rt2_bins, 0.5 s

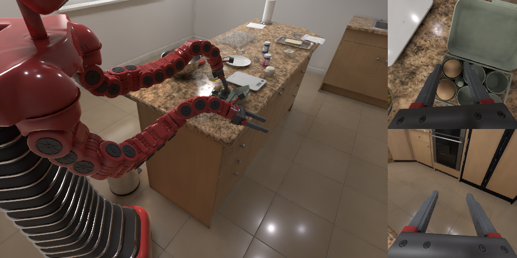R 806 -2 1030, 91 -24 -34, -25 -97 1, 59. L 776 426 963, 46 -7 -88, -14 -99 0, 46. Camera 386 -666 1602, 14 75 -64, 99 -16 3

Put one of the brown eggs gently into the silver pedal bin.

0 128 128 128 128 128 128 66 127 128 128 128 128 128 127
